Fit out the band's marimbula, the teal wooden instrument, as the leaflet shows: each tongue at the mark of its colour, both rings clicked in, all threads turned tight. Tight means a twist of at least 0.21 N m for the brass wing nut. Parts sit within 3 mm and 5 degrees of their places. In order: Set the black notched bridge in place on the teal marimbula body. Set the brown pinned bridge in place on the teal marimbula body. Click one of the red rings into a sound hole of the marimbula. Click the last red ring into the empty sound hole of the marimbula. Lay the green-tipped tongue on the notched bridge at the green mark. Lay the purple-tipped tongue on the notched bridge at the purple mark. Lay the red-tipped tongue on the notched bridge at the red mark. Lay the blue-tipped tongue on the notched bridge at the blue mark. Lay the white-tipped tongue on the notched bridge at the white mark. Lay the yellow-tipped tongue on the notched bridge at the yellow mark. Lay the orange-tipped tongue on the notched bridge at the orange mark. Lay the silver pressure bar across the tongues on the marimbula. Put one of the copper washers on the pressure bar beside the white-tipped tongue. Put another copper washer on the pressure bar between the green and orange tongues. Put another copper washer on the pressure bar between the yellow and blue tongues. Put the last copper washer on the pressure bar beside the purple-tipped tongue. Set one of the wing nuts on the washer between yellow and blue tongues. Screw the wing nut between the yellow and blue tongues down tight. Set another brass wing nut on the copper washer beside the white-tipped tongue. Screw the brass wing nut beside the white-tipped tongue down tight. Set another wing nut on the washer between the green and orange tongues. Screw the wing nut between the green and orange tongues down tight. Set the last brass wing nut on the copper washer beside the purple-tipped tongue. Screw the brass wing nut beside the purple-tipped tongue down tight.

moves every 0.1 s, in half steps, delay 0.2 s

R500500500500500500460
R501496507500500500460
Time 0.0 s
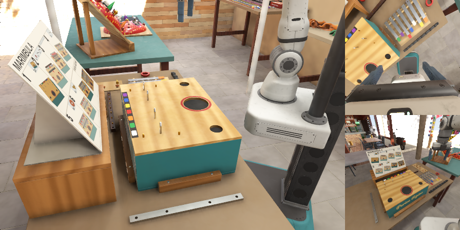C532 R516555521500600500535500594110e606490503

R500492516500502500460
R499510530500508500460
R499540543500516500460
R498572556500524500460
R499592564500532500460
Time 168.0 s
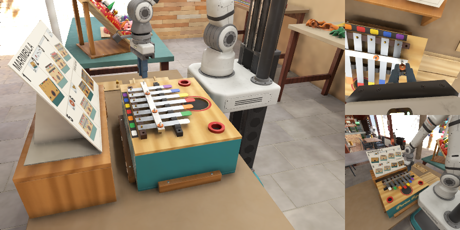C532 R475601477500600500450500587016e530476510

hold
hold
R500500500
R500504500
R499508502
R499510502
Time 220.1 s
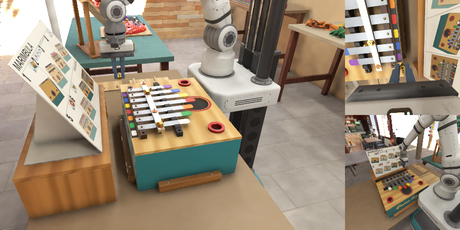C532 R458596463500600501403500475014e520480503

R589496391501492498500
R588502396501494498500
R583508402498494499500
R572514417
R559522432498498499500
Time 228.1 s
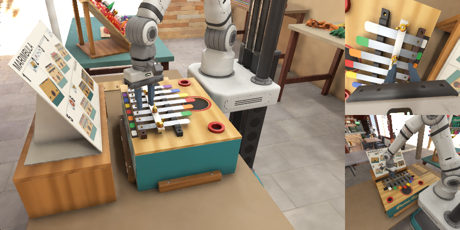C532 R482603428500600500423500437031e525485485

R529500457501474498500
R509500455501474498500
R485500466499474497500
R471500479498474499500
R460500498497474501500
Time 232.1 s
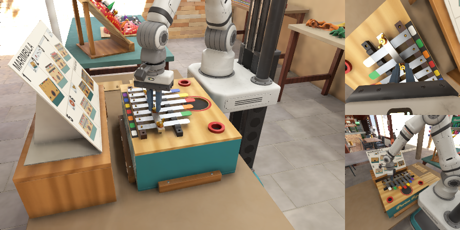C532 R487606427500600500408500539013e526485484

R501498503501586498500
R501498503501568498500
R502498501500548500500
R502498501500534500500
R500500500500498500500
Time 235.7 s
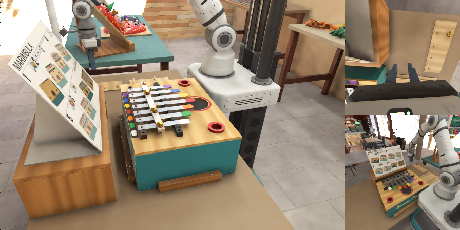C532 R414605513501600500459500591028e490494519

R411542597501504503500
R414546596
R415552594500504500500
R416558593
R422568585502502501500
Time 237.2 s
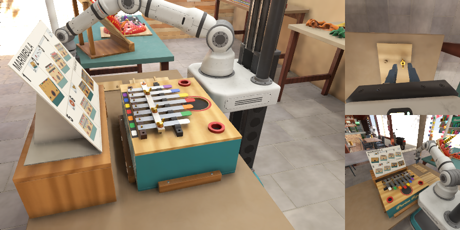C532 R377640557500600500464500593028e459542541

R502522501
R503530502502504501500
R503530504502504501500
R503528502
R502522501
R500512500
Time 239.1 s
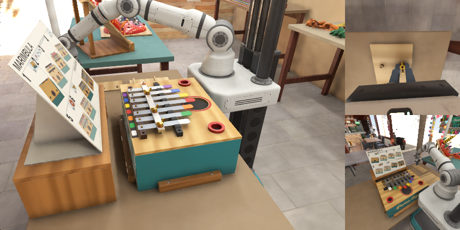C532 R377649557500600501467500594014e457546541

R502464497
R512440491
R525424480
R548414463500498500500
R570416445498494499500
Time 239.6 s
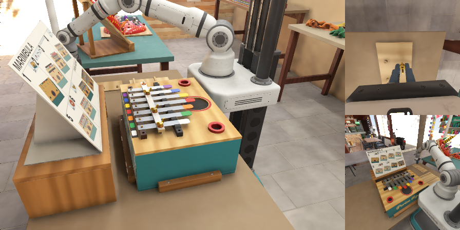C532 R379638555499600501467499594014e461536540

R586422433498494499500
R590430429499494497500
R595438425501494498500
R598442424501494498500
R600446423499494497500
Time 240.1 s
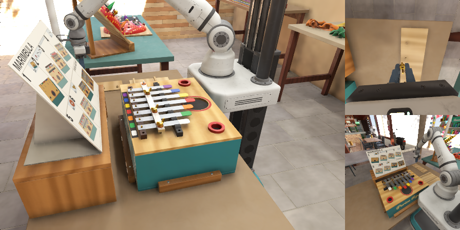C532 R400619538499600500462499593014e476508531

R599450422499494497500
R599456422498494499500
R601456422498494499500
R602458420498494499500
R602462420501494498500
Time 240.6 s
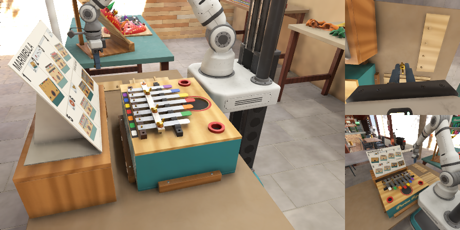C532 R425607518499600500458500591014e497489521

R601466419501492498500
R603468418499492497500
R603470418498494499500
R603474418498494499500
R602482420498494499500
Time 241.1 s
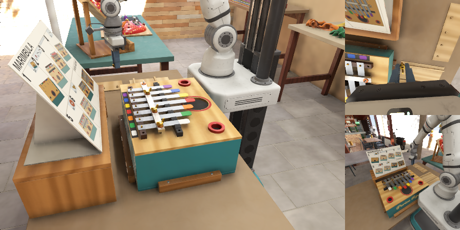C532 R450598497499600501452499588014e518479515

R598490424499494497500
R583502434
R564512447
R539524467498498499500
R519530483
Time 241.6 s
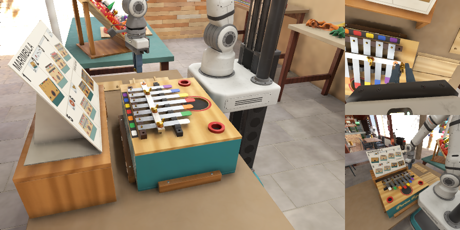C532 R472597480500600501449499586014e532475512

R505522496
R501510498
hold
hold
R500502500
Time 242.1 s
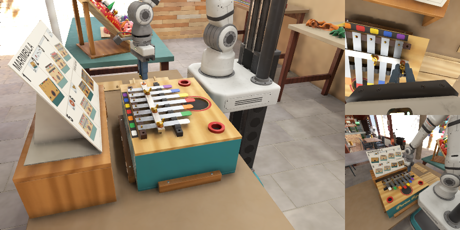C532 R475601477500600500449500586014e530476511

R500506500
R500508500
R500510500
R500510500
R500510500
R500508500
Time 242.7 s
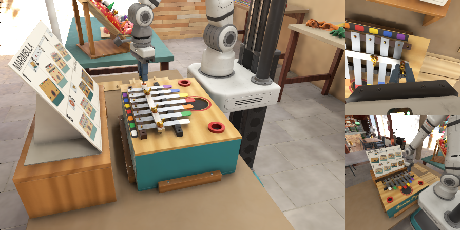C532 R475603477500600500449500586014e529476510

R500506500
R500504500
R500502500500506500500
R500502500500540500500
R500502500500576500500
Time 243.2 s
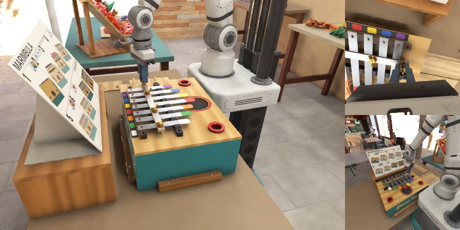C532 R475604478500600500449500586014e528477509

R500502500500602500500
R500502500500614500500
R500502500500620500500
R500502500500612500500
R500502500500574500500
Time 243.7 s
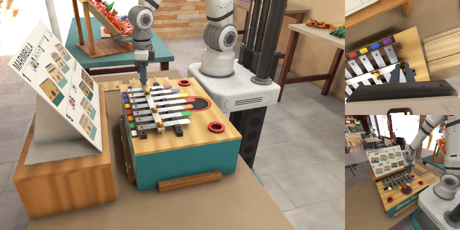C532 R475604477500600500521500598014e528477509

hold
hold
R500502500500502500500
hold
hold
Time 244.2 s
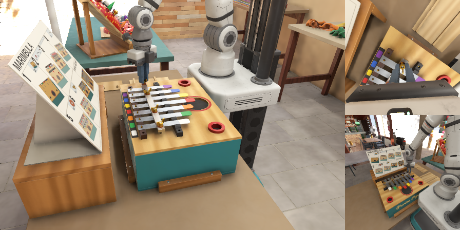C532 R475604477500600501560500580014e528477509

R500502500500500500518
hold
hold
hold
hold
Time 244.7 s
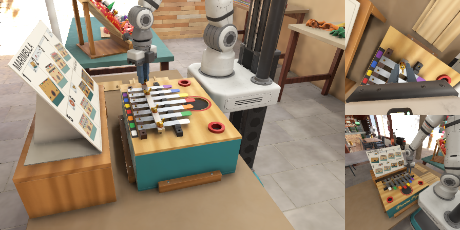C532 R475605477500600501560500580027e527477509

hold
hold
R500492500
R498484503
R494484515
R488494530500498500500
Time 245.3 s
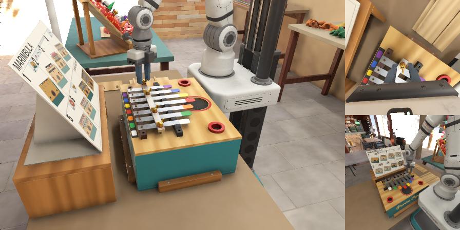C532 R474603478500600501560500580032e528476510

R489500540500488500500
R496500539500476500500
R513498530500470500500
R530500519500470500500
R542500503500470500500
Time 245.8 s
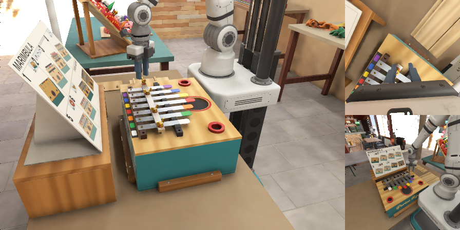C532 R474602486500600500549500587032e530475513

R542500487501470498500
R529500473501470498500
R511500465500470500500
R486500467500470500500
R469500473500468500500
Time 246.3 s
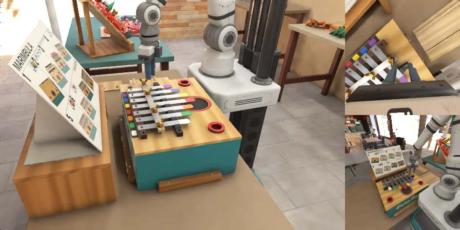C532 R481603482500600500525500597031e534475513

R452500484500468500500
R445502499500470500500
R449502517500470500500
R467500530500470500500
R492498535499470502500
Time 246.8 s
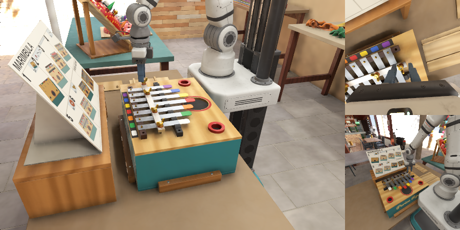C532 R470603480500600501497499600032e526477510

R513498535499470502500
R532500525500470500500
R542500512500470500500
R541500496503470499500
R530500480502470501500
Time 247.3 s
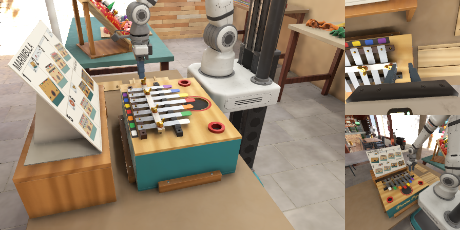C532 R474603486500600500471500596032e530475513

R510500466500470500500
R491502458499470497500
R470500460501470498500
R454500467500470500500
R452500484499470502500
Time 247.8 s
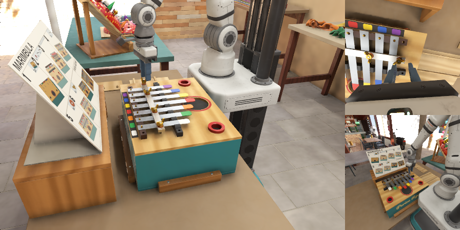C532 R475603479500600501447499585031e529476510

R459500504498470499500
R473500524500470500500
R488500534500470500500
R508500539499470502500
R526500535499470502500
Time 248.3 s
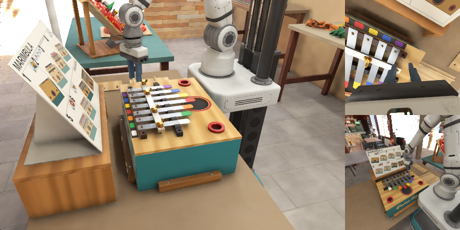C532 R466603481500600500426500567032e524478510

R537500523502470501500
R537500503503470499500
R529500477503470499500
R518500460501470498500
R501500450500470500500
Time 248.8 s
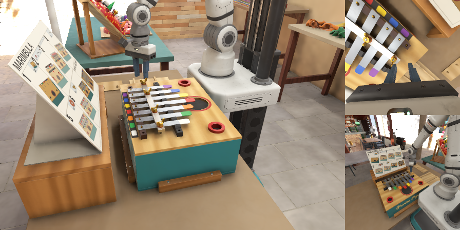C532 R473603483500600500411500546031e529476512

R484500447500470500500
R471500458498470499500
R464502478498470499500
R464500503497470501500
R470500520499470502500
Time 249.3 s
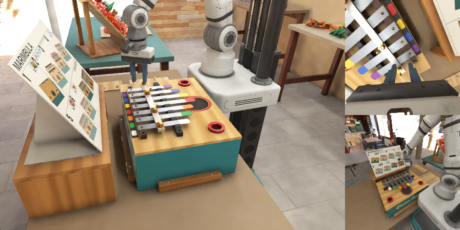C532 R469603474501600501402500520033e524478507

R484500537500470500500
R499500543500470500500
R515500538500470500500
R528498523501470503500
R537500500502470501500
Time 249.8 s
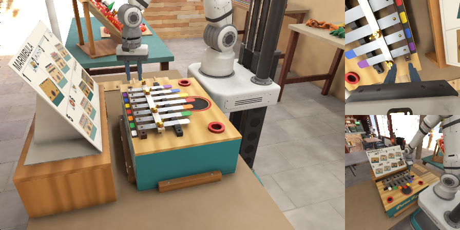C532 R466603481500600500400500493031e524478510

R540500479501470498500
R530500459501470498500
R521502454500472500500
R512508479500482500500
R507514513
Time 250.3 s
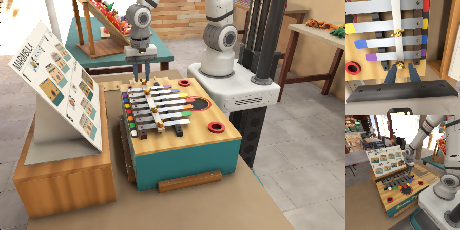C532 R474603475500600501405500468032e527477508

R501510523
R500504512
hold
hold
R500500500500500500468
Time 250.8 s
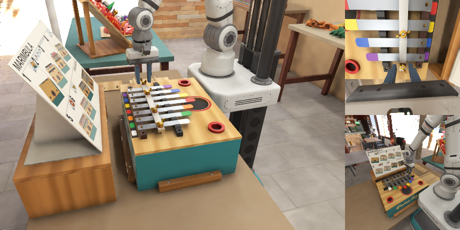C532 R475605478500600500406500465032e527477509

hold
hold
hold
hold
hold
R502500501500502500500
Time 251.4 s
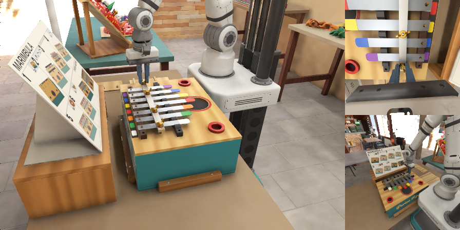C532 R474606477500600500406500465013e527477509

R500500500500518500500
R500500500500540500500
R502500501500568500500
R502500501500590500500
R502500501500600500500
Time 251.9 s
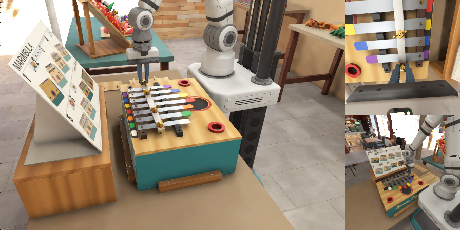C532 R474606477500600500401500483013e527477509

R502500501498602499500
R502500501498602499500
R502500501500600500500
R502500501500594500500
R502500501500588500500
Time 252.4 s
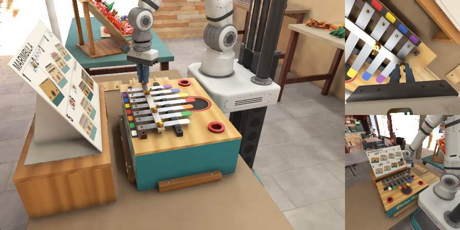C532 R474606477500600500424500565013e527477509

R502500501500586500500
R502500501498584499500
R502500501498584499500
R502500501500584500500
R502498501500584500500
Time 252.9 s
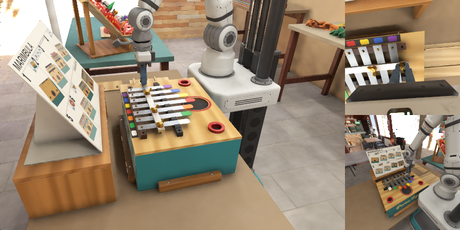C532 R474606478500600500491500600013e527477509

R502498501500584500500
R502498501500584500500
R502498501498584499500
R502498501498584499500
R502498501500584500500
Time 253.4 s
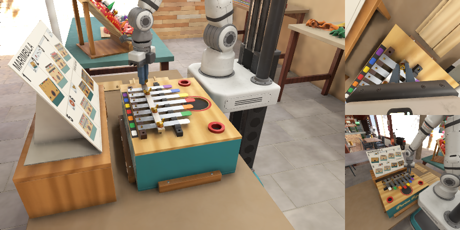C532 R474606478500600501561500579013e527477509

R502498501500584500500
R502498501500584500500
R502498501500584500500
R502498501500580500500
R500498500500562500500
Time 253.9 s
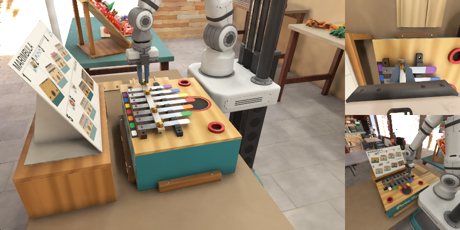C532 R474606478500600500598500518013e527477509

R500498500500544500500
R500498500500532500500
R500498500500530500500
R500498500500530500500
R500500500500498500500
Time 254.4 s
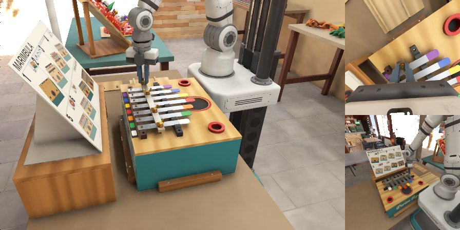C532 R474606478500600500597500474013e527477508

hold
hold
hold
hold
R500500500500500500537
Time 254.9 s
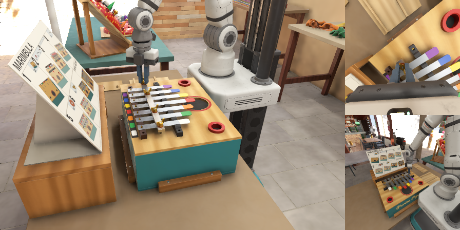C532 R474606478500600500596500472013e527477508

hold
hold
hold
hold
hold
hold
